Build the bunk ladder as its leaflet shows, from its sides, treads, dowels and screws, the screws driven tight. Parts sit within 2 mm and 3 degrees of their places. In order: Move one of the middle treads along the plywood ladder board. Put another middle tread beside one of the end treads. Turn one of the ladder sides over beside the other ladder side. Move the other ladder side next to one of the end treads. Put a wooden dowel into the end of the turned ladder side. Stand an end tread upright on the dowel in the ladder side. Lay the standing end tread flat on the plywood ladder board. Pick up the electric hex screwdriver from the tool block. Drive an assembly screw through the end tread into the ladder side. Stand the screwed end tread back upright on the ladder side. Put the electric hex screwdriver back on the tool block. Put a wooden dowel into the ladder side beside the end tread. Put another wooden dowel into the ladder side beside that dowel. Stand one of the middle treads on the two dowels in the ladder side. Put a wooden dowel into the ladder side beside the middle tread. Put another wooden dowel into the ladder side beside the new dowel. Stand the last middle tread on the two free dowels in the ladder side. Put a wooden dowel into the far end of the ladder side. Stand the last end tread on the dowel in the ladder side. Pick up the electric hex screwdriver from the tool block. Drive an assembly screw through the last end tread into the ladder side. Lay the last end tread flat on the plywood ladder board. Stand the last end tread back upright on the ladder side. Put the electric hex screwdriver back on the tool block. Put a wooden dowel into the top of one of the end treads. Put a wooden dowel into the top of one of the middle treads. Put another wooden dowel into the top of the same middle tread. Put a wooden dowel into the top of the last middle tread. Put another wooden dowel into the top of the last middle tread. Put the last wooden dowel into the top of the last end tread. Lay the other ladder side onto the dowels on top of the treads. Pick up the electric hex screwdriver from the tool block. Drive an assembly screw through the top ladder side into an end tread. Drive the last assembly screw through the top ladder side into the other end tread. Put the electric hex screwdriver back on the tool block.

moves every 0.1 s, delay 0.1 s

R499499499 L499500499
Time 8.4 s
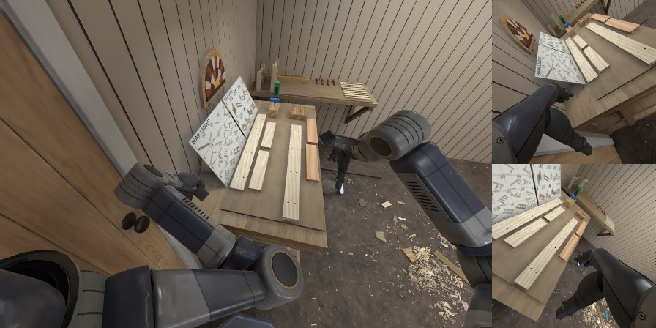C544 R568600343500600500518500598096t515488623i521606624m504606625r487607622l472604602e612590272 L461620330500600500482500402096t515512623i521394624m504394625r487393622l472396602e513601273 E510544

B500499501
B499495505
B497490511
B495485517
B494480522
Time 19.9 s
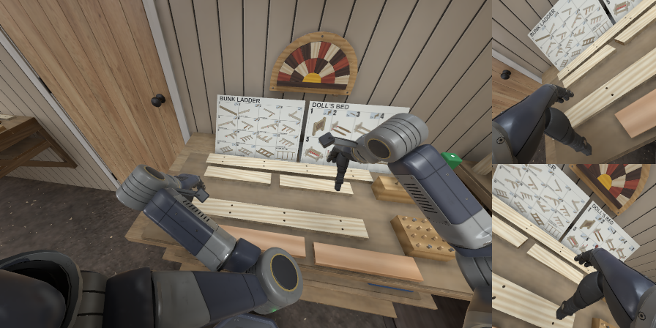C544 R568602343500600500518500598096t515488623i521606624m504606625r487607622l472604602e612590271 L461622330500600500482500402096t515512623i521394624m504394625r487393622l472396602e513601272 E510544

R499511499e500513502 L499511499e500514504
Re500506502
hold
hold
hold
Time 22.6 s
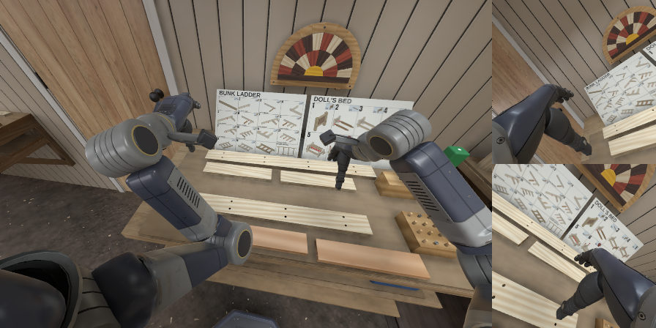C544 R568600343500600500518500598096t515488623i521606624m504606625r487607622l472604602e613590272 L469563351504578563495563423096t515512623i521394624m504394625r487393622l472396602e487612296 E510544

L528483493508506500500e472508510
L530490491506507501500e472508509
L531496490504508501500e472506507
L531502490501508502500e472505508
L530508491499508502500e471504507
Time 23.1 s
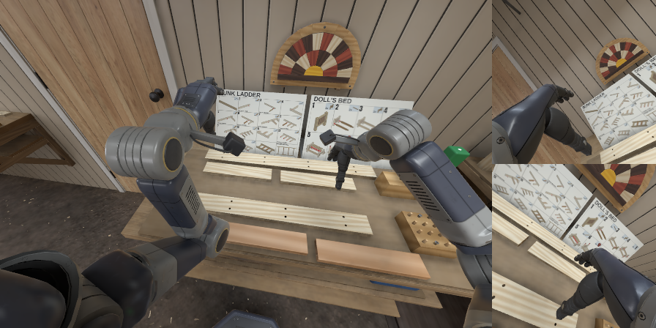C544 R568600343500600500518500598096t515488623i521606624m504606625r487607622l472604602e613590272 L486557347511571570485571431096t515512623i521394624m504394625r487393622l472396602e472615302 E510544

L528513492498507501500e470503506
L525518494496506501500e469501506
L521522496493505502500e468499507
L516526499491504502500e467496507
L511528501490502501500e467496506
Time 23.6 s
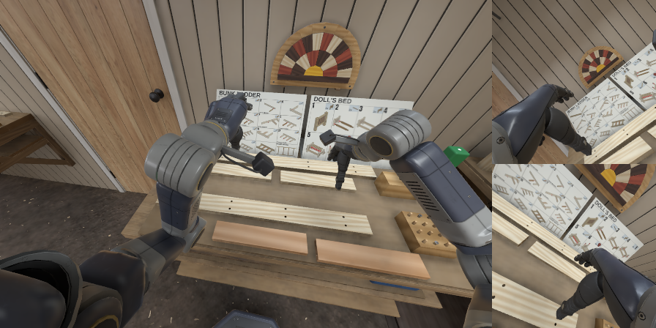C544 R568600343500600500518500598096t515488623i521606624m504606625r487607622l472604602e613590272 L500567344516577562475564428096t515512623i521394624m504394625r487393622l472396602e455615305 E510544

L506531502489500501500e468495505
L502532502489499502500e468494503
L497533503488498502500e470494501
L494533503488496502500e472494500
L492532502489495502500e475494499
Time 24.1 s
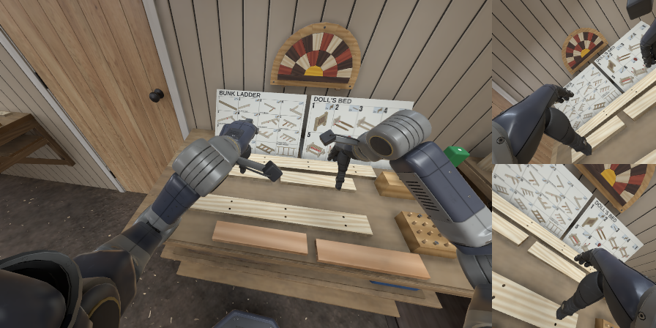C544 R568600343500600500518500598096t515488623i521606624m504606625r487607622l472604602e613590272 L502585345512588545475547415096t515512623i521394624m504394625r487393622l472396602e438612307 E510544

L491529501490495502500e477495498
L490526500490495501500e480496497
L490523499492495501500e484496497
L491518499494496501500e487497498
L493514499495497501500e490497499
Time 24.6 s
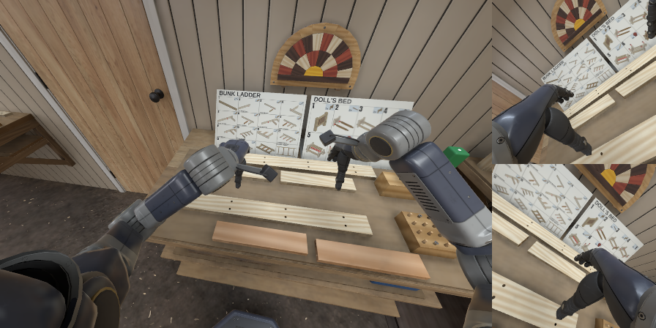C544 R568600343500600500518500598096t515488623i521606624m504606625r487607622l472604602e613590272 L497601345506595530482531406096t515512623i521394624m504394625r487393622l472396602e428610305 E510544

L495509499496498501500e493498499
L497505499e497499499
Le499500500
hold
hold
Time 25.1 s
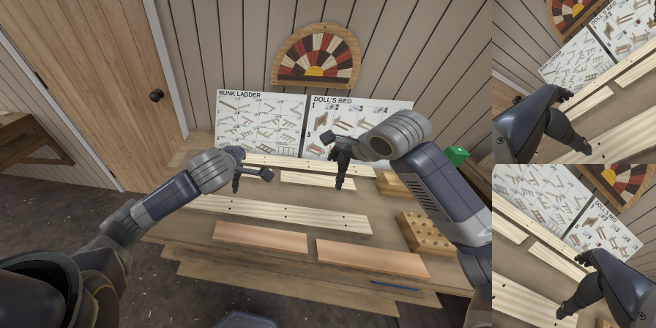C544 R568600343500600500518500598096t515488623i521606624m504606625r487607622l472604602e613590272 L495604345504597526484526405096t515512623i521394624m504394625r487393622l472396602e427609305 E510544

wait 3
L499499498
hold
hold
R500500498t500501500i500499500m500499500r500499500 L499500498t500499500i500501500m500501500r500501500
R502503493t500509501i500491501m500491500r500491500l500493504 L500504494499500500500t500491501i500509501m500509500r500509500l500507504
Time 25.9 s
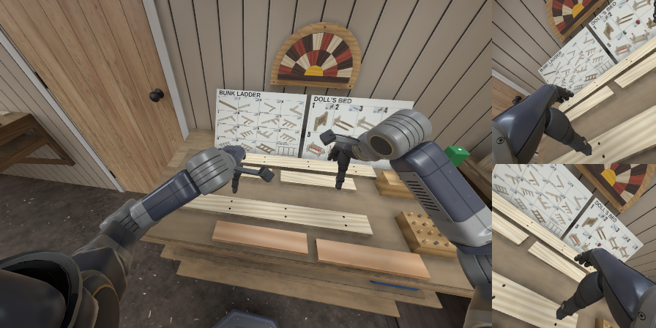C545 R568600343500600500518500598096t515488623i521605624m504606625r487607622l472604602e613590271 L495604345504597526484526405096t515512623i521395624m504394625r487393622l472396602e427609305 E510544

R506507486t500507502i500494502m500498500r500494500l500495503 L502510489497500500500t500493502i500506502m500502500r500507500l500505503
R512513476500499500500t501529503i500485503m500490500r500492500l500493503 L505519480495500501500t500471503i500515503m500510500r500509500l500507503
R517518467500498500500t500505500i500496500m500495500l500497501 L507527473494501501500t500495500i500504500m500505500r500504500l500503501
R519521462500498500500t500500499i500499499m500495500r500495500l500498501 L508532469493502501500t500500499i500501499m500505500r500504500l500502501e502516485
R520521461500498500500t499491498i500504498m500498500l500499501 L507534468492501502500t500509498i500496498m500503500r500502500l500501501e502516484
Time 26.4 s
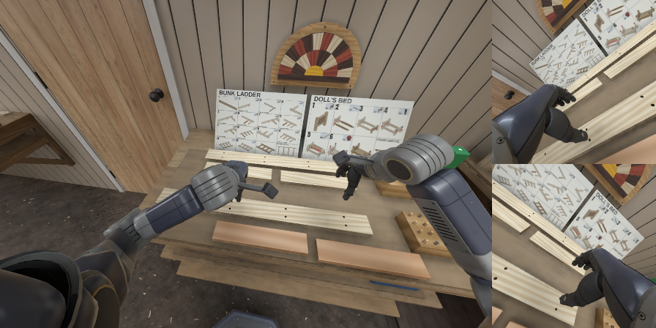C544 R575608330500600500516500599076t515504625i521594626m504596625r488596622l472597606e616600256 L498616333503599516482517403076t515496625i521406626m504404625r488404622l472403606e428615300 E510544

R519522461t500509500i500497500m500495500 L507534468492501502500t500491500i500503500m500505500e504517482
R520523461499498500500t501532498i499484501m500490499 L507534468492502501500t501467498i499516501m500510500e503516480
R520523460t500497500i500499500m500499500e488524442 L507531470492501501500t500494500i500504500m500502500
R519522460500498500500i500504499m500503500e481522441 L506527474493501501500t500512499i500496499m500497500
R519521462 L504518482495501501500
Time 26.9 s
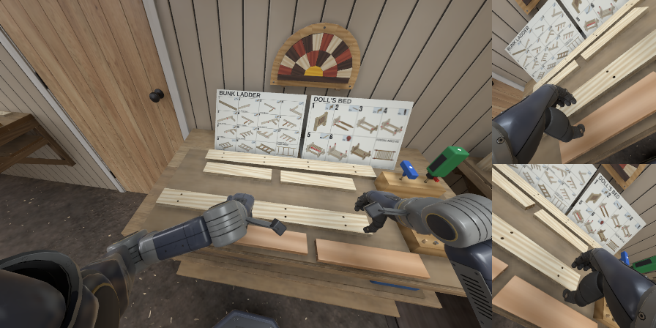C544 R587622307500600500512500599074t515504625i521592626m504593625r488595622l472596607e611614225 L502635316500600501480501402069t515492625i521409626m504408625r488405622l472404607e429624290 E510544

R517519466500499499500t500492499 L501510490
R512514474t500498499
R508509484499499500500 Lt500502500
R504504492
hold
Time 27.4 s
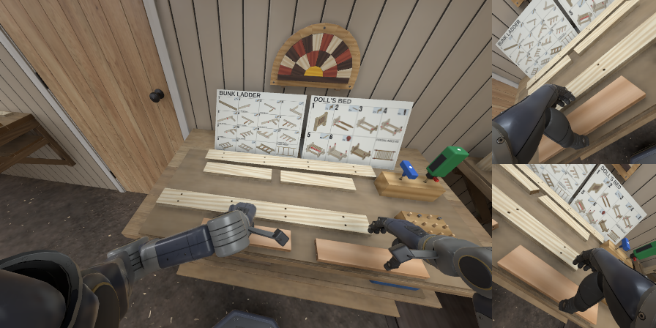C544 R593628297500600500511500599079t515499624i521594625m504594625r488595622l472596607e599621208 L502636315500600500480500402079t515500624i521406625m504406625r488405622l472404607e430625289 E510544

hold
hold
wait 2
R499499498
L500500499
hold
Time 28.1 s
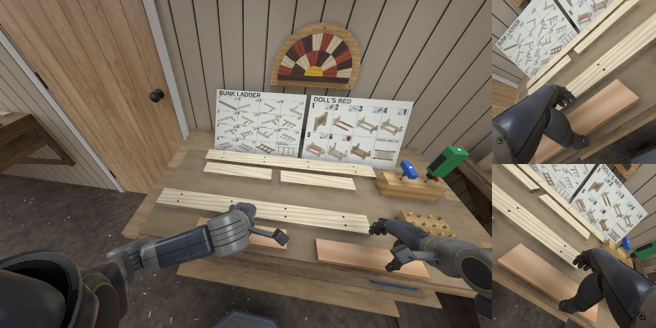C544 R593628297500600500511500599080t515499624i521594625m504594625r488595622l472596607e599621208 L502636315500600500480500402080t515501625i521406625m504406625r488405622l472404607e430625288 E510544

hold
hold
L502500499
L505500499
L508500499
L510499499
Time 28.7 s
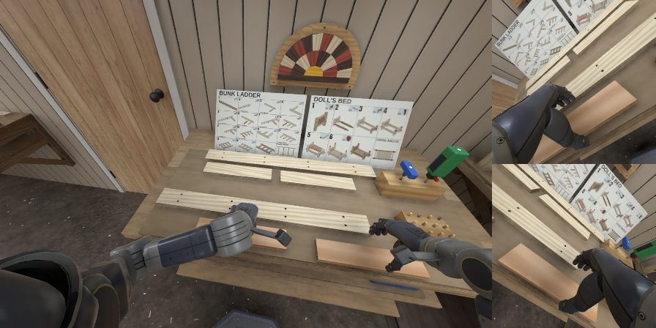C544 R593628297500600500511500599080t515499624i521594625m504594625r488595622l472596607e599621208 L505636315500600500480500402080t515501625i521406625m504406625r488405622l472404607e432625290 E510544

L509499499
L506500499
L502500499
hold
L499499499500501500500
hold
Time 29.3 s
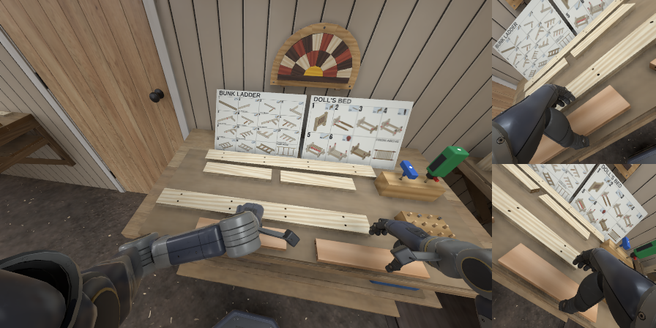C544 R593628297500600500511500599080t515499624i521594625m504594625r488595622l472596607e599621208 L508636315500600500480500402080t515501625i521406625m504406625r488405622l472404607e435625291 E510544

hold
hold
L500505499
L501511499
L501515499500499500500
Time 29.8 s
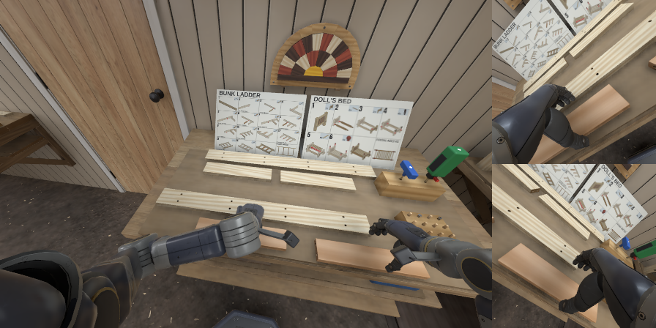C544 R593628297500600500511500599080t515499624i521594625m504594625r488595622l472596607e599621208 L508639315500600500479500402080t515501625i521406625m504406625r488405622l472404607e434626290 E510544

L501518498
L500515499
L499510499
L499505500
hold
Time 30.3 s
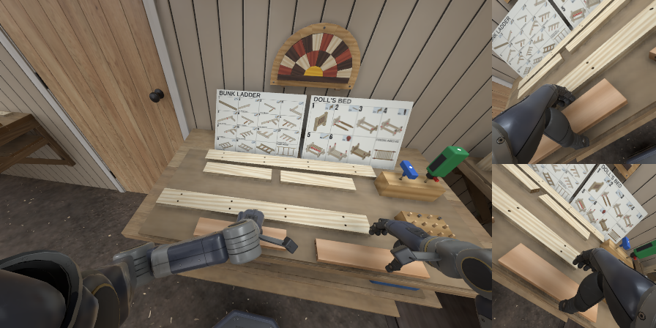C544 R593628297500600500511500599080t515499624i521594625m504594625r488595622l472596607e599621208 L509645314500600500480500402080t515501625i521406625m504406625r488405622l472404607e432628286 E510544

L499500499
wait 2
Lt500496500i500505500m500504500r500504500l500504501
Lm500505500r500505500l501504502
Lt500496500i500505500m500505500r500505500l500503501
Lt500496500i500505500m500505500r500505500l500508501
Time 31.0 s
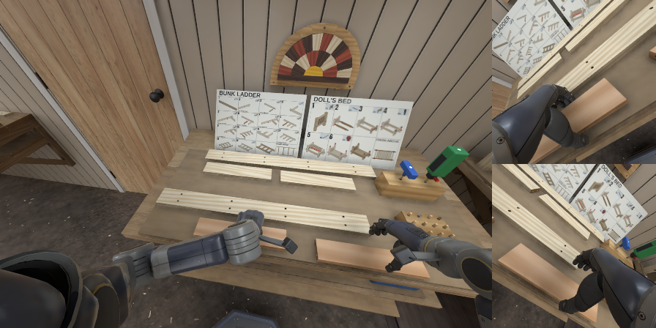C544 R593628297500600500511500599080t515499624i521594625m504594625r488595622l472596607e599621208 L508646314500600500480500402071t515497625i521411625m504411625r488410622l472408608e432628286 E510544

Lt500496500i500505500m500505500r500505500l500508501
Lt500496500i500505500m500505500r500505500l500507501
Lt500496500i500501500m500505500r500505500l500505500
Lt500496500i500499500m500505500r500505500l500505500
Lt500501500i500501500m499500500r500506500l500502500
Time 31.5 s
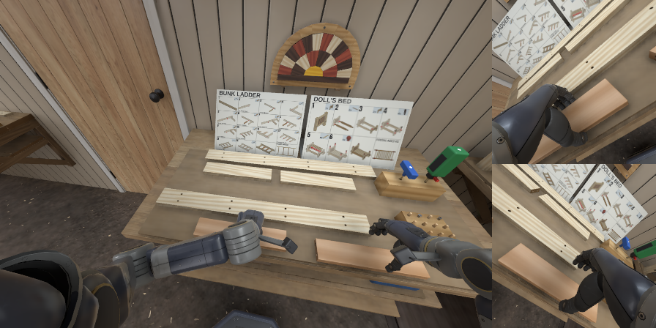C544 R593628297500600500511500599080t515499624i521594625m504594625r488595622l472596607e599621208 L508646314500600500480500402062t515493625i521415625m504417626r488417622l472419609e432628286 E510544

Lt501477498i500513499m500506499
Lt503453488i500526496m500512497r500506499
Lt506437475i499534492m501518495r500509499
Lt506439475
Lt506439473i499537490m501522495r501510499l500504500
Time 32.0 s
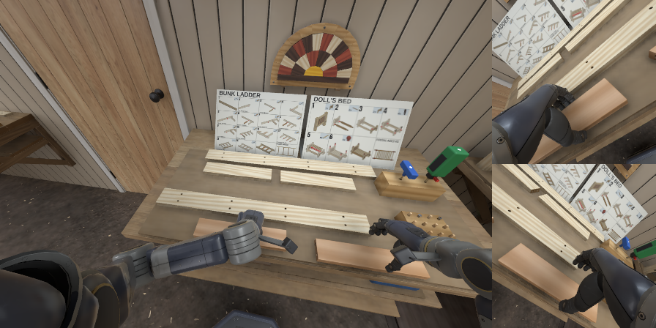C544 R593628297500600500511500599080t515499624i521594625m504594625r488595622l472596607e599621208 L508646314500600500480500402057t516489625i520417625m504417625r487418622l472419609e432628286 E510544

hold
hold
hold
L499495499
L499490499e502496508
L495483503
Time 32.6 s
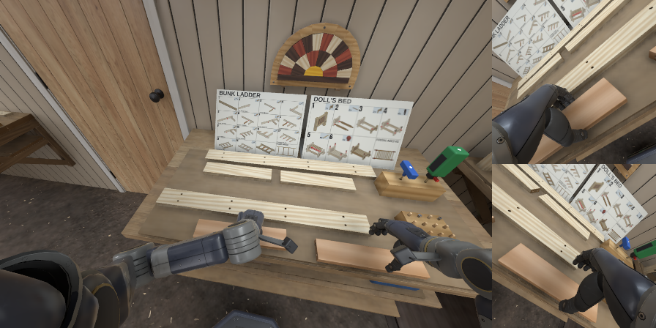C544 R593628297500600500511500599080t515499624i521594625m504594625r488595622l472596607e599621208 L508644314500600500480499402057t517489625i520417625m504418625r488419622l472423609e432627287 E510544

L489480508
L478484516t503439472r500510498
L467490524
L460495529e466495484
L457497531e465494483
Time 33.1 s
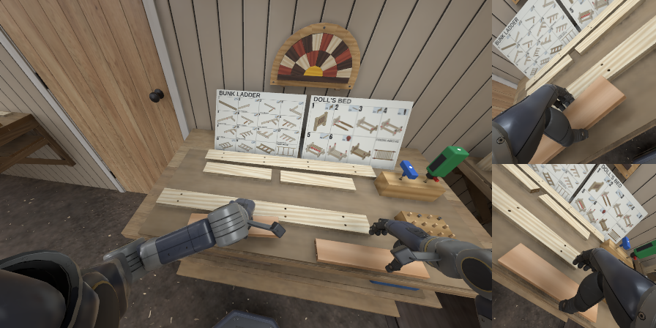C544 R593628297500600500511500599080t515499624i521594625m504594625r488595622l472596607e599621208 L495637324500600500480500402057t518489625i520417625m504418626r487420622l472423609e422625285 E510544

L457498532t501439472e469494483
L458498532e473493484
L458498532e476491486
L457499532e479491488
L457499532e481490491
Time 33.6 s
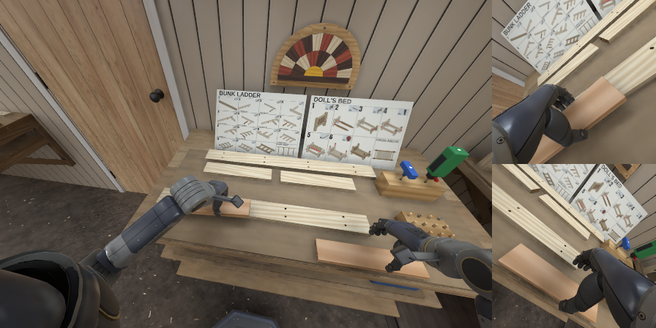C544 R593628297500600500511500599080t515499624i521594625m504594625r488595622l472596607e599621208 L475637341500600500480500402057t516490625i520417625m504418626r487419621l472423609e409620276 E510544

L457498532e482490494
L457498531e485489497
L457499531e487489500
L457499532e489488502
L458499532e490487505
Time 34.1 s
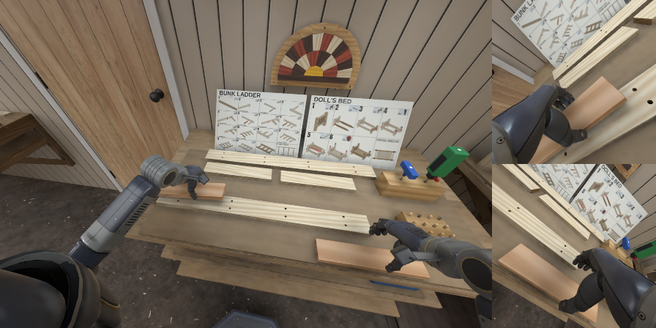C544 R593628297500600500511500599080t515499624i521594625m504594625r488595622l472596607e600621208 L451637358500600499480499402057t516490625i520417625m504418626r487419621l472423609e401614275 E510544

L460499530e492487507
L463499527501501501500t502439472i501537490r502510499e493488508
L473499520
L483499512
L492499505i498535491m500521494r500510498
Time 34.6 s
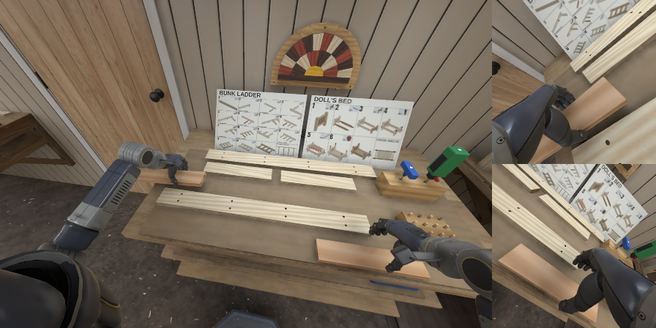C544 R593628297500600500511500599080t515499624i521594625m504594625r488595622l472596607e600621208 L432638373500600500479500402057t511490624i523419625m505418626r489417622l472423609e398609278 E510544

hold
hold
Lt510438473
hold
hold
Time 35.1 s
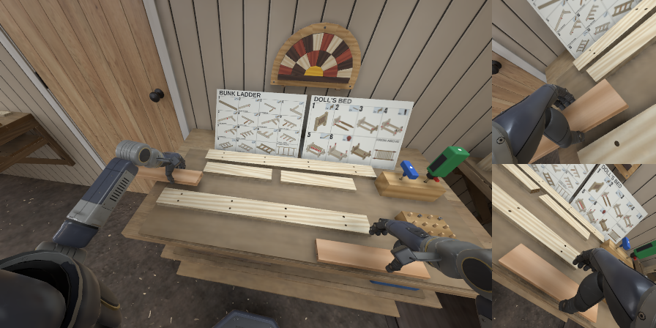C544 R593628297500600500511500599080t515499624i521594625m504594625r488595622l472596607e600621208 L431638373500600500479500402057t511490624i521419625m504418626r488417621l472423609e398608278 E510544

L501501499500499501500
L501505499500498503500
L501509499500498504500t509438473r500510499
L502512499500497504500
L501511499500498504500
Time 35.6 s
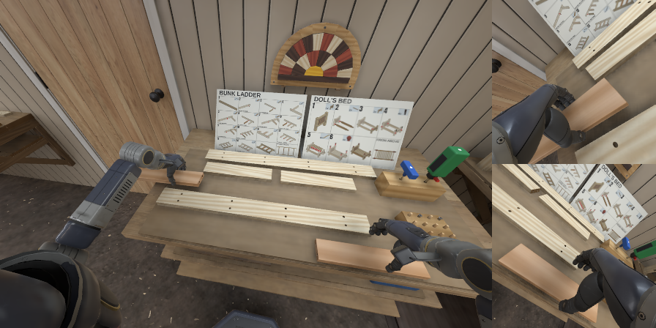C544 R593628297500600500511500599080t515499624i521594625m504594625r488595622l472596607e600621208 L432641373497600500481499402057t513490624i521419625m504418626r488418621l472423609e399610278 E510544

L501509499500499503500
L500506499
L500503499
hold
Lt508438472r501510499
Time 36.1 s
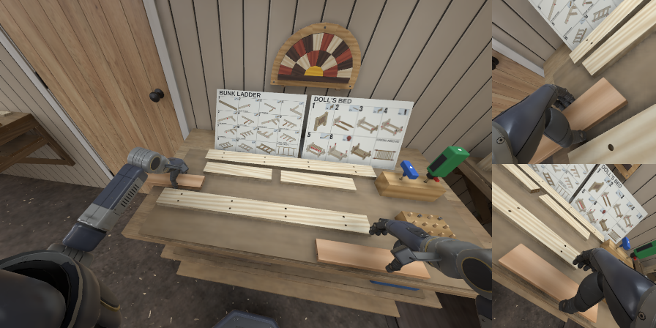C544 R593628297500600500511500599080t515499624i521594625m504594625r488595622l472596607e600621208 L432645374493600499483498401057t514490625i520418625m504418626r487419621l472423609e400611278 E510544

hold
hold
L503498498
L507496497500501500500
L515495495501502501500e500498503
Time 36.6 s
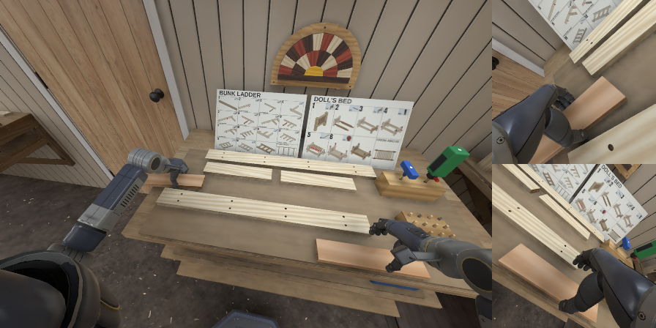C544 R593628297500600500511500599080t515499624i521594625m504594625r488595622l472596607e600621208 L432645373493600500483498401057t518490625i520418625m504419626r488420622l472423609e401611278 E510544

L522495494501503501500
L528496495t503438472i500536490
L531497495
L530499495
L526500495
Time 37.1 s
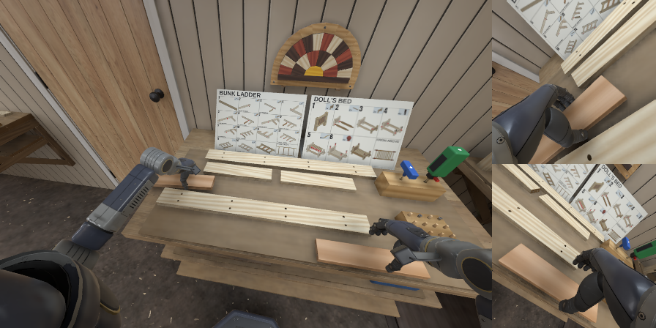C544 R593628297500600500511500599080t515499624i521594625m504594625r488595622l472596607e600621208 L446644371493600501480499402057t517490625i520418625m504419626r488420622l472423609e404613282 E510544

L520501496
L514502497e504500505
L508502498e501499503
L503501498
L501500499
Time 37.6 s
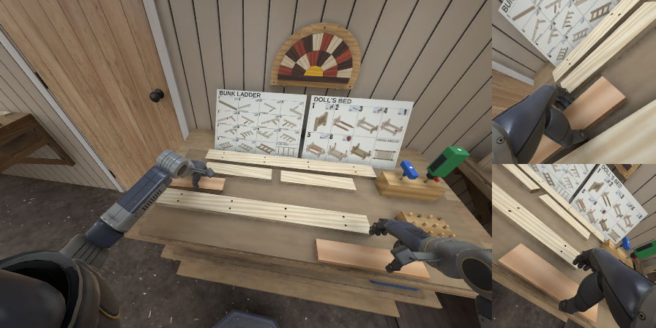C544 R593628297500600500511500599080t515499624i521594625m504594625r488595622l472596607e599621208 L454645370493600501480499402057t517490625i520418625m504419626r488420622l472423609e406613284 E510544

hold
Lt502438472
hold
R499500499 L500500499t500449484i500528494m500515496r500507499
R496504500 Lt500482498i500510499m500506499r500503500
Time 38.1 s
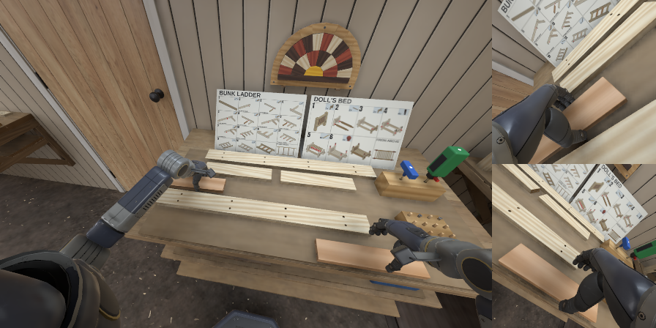C544 R592628297500600500511500599080t515499624i521594625m504594625r488595622l472596607e599621208 L454645370493600501480499402057t515490625i520418625m503418626r488419622l472423609e406613284 E510544

R492509501 Lt502501500i500499500m500499500r500499500l500499500
R487515502 Lt502502500i500498500m500498500r500498500l500497500
R484519503 Lt501502500i500496500m500497500r500497500l500496500
R486515502e489506496 Lt501503499i500496500m500496500r500496500l500495500
R492509501e496501496 Lt500510499i500489500m500489500r500489500l501491500
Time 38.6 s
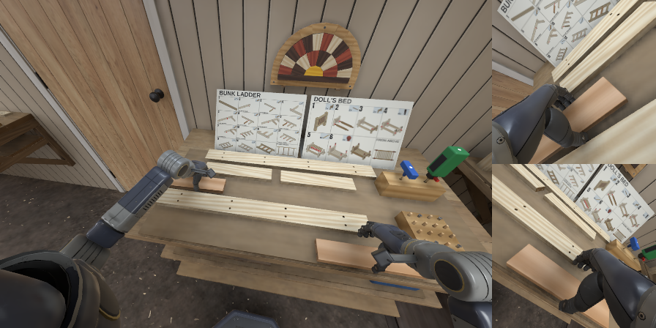C544 R586635298500600500511500599080t515499624i521594625m504594625r488595622l472596607e593625207 L454646370493600501480499402065t517494624i520414625m503415626r487416622l472419609e406613284 E510544

R497504500e499500498 Lt499514499i500485500m501483499r500484500l501485497
L500499499t498511500m501488500r500487500
L500495499t498508500i500496500m501492500r500495500l500491497
L499489498i500503500m500497500
L498480496t499502500m500501500
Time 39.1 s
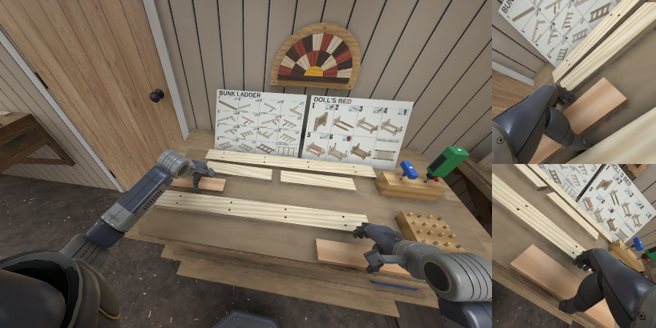C544 R585637299500600500511500599080t515499624i521594625m504594625r488595622l472596607e593625206 L454644370493600501480499402091t515506624i521401626m504400626r487402622l472403606e406613284 E510544

L496473493500501499500t500500499m500503500
L491469486500503498500t500498500
L485468479499504498500t500497500e484490490
L481467473499505498500t500498500e481490485
L480467470500505497500e482492481
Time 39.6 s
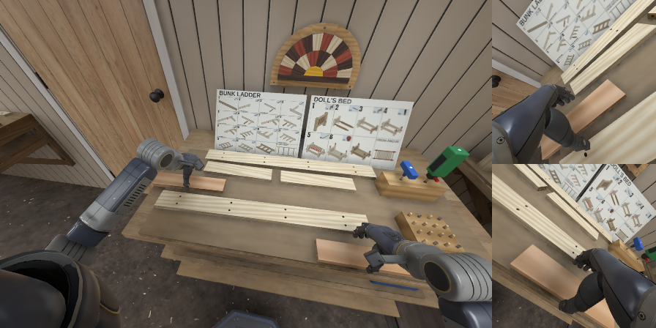C544 R585637299500600500511500599080t515499624i521594625m504594625r488595622l472596607e593625206 L448628361496600500475499403087t515504624i521403625m504402626r487402622l473404606e399608280 E510544

L480468471500505497500
L482471473499505497500
L487479480499504498500
L492487488499503499500
L496493494
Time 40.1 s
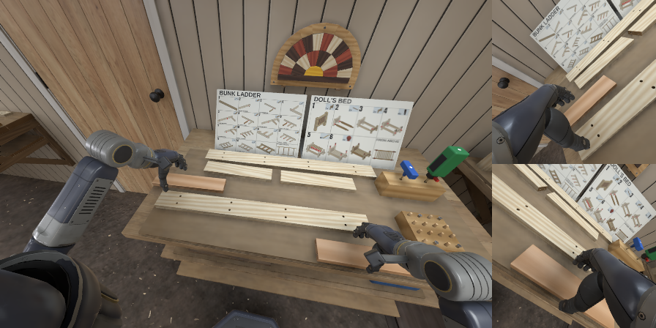C544 R586636299500600500511500599080t515499624i521594625m504594625r488595622l472596607e593625207 L441615350500600500467500406086t515504624i521403625m504402626r487402622l473404606e393606273 E510544

hold
hold
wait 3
Re503497497
R501500499
hold
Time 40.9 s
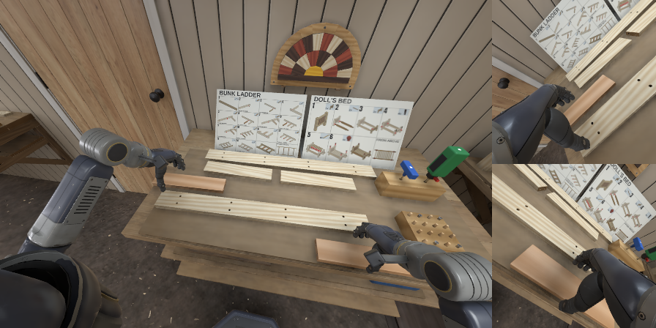C544 R586637299500600500511500599080t515499624i521594625m504594625r488595622l472596607e594624206 L440614349500600500467500406086t515504624i521403625m504402626r487402622l473404606e393605272 E510544

hold
hold
R500504501501500499500e529472488
R499510500e552446481
R500516497e540452485
